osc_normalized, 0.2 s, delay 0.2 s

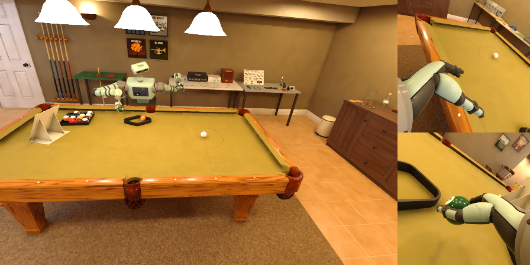R 541 -162 95, 12 19 -97, 97 -24 8, 24, tips 60 24 95, 18 70 105, 4 51 105. L 244 472 272, 80 -37 -47, -22 -91 35, 81, tips 13 10 103, 18 -89 104, 3 -89 105. Base. Camera 2586 454 973, -87 11 -48, 9 99 7

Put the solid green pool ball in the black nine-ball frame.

[0.019, 0.300, -0.005, 0.071, 0.040, -0.034, 0.76, 0.000, 0.000, 0.000, 0.000, 0.000, 0.000, 0.000, 0.000, 0.000, 0.000, 0.000, 0.000, 0.000, 0.000, 0.000, -1.00, 0.000, 0.000, 0.000, 0.000, 0.000, 0.000, 0.000, 0.000, 0.000, 0.000, 0.000, 0.000]
